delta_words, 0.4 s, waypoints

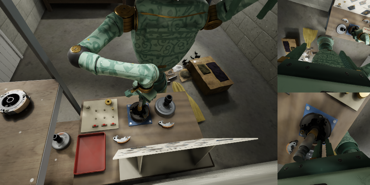R 56 603 354, 0 100 0, -71 0 70, 13. L 365 205 461, 0 100 -3, -99 -1 -14, 110. Base. Camera 1527, 5 83 56, 100 -6 0

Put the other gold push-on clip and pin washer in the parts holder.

R left 66 up 52 away 16 cw 9 close 13 L right 0 B500500500
